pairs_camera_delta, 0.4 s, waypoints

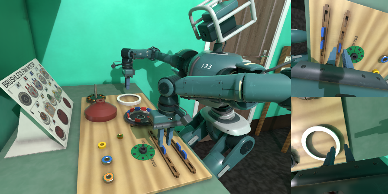R -118 -67 1082, -4 93 37, -30 -37 88, 28. L 67 159 593, -5 93 37, -95 8 -31, 20. Base. Camera 431, 5 -92 -38

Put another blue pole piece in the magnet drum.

R: position x=+0 y=+0 z=+0 | L: position x=-1 y=+18 z=+8 | base forward=+0 left=+0 turn_left=+0.0
